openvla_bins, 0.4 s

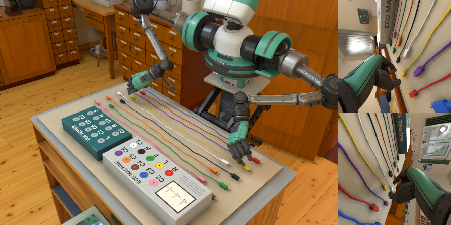R -176 -103 1495, -50 32 81, -72 37 -59, 14, tips 15 26 124, 15 67 125, 6 44 74, -10 40 66, -21 39 59. L 276 171 1095, 47 88 -1, 72 -37 58, 14, tips 15 -27 125, 15 -67 125, 6 -44 74, -10 -40 66, -21 -39 60. Camera 1613, 2 -83 -55

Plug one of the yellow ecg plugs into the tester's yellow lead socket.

128 132 131 128 131 130 37 128 128 128 128 128 128 128 128 128 128 128 128 128 128 128 126 131 131 128 128 128 36 128 128 128 128 128 128 128 128 128 128 128 128 128 128 128
